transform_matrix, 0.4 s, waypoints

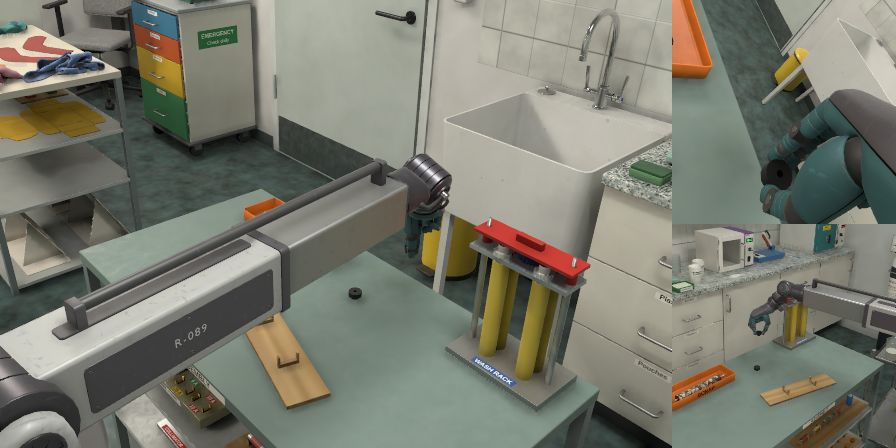R 761 399 133, 1 1 -100, 55 84 1, 19, tips 15 29 122, 24 62 123, 7 64 123, -8 29 65, -17 31 57. Base. Camera 147 -568 818, 37 79 -49, 91 -41 2
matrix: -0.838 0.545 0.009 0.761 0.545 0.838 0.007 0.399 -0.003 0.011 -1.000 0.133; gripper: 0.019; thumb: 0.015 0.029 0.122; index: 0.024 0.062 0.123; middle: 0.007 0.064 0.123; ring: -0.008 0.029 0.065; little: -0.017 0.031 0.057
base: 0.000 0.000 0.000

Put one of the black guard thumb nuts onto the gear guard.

matrix: -0.879 0.476 0.003 0.778 0.476 0.879 0.000 0.342 -0.003 0.001 -1.000 0.212; gripper: 0.005; thumb: 0.017 0.043 0.117; index: 0.022 0.054 0.121; middle: 0.006 0.056 0.120; ring: -0.008 0.029 0.063; little: -0.016 0.031 0.058
